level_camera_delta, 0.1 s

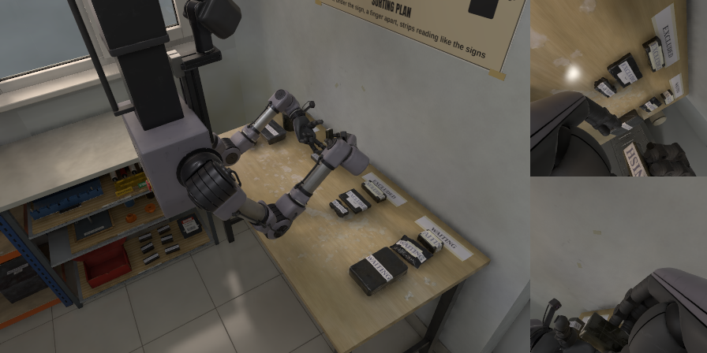R 170 816 1110, -63 30 72, 78 16 61, 23, tips 14 28 124, 22 65 125, 5 66 125, -12 43 56, -28 40 51. L 141 832 1152, 48 -33 -82, -6 -94 34, 96, tips 15 10 123, 26 -102 126, 5 -104 125, -11 -40 66, -27 -37 60. Base. Camera 1075, -6 66 75, 100 9 0

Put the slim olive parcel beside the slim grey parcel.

R500500500500500500485t501512497i499494498m500493497r500500500l500500500 L512491479499499499500t500500500i500498500m500500500r500500499l500500500 B500500500
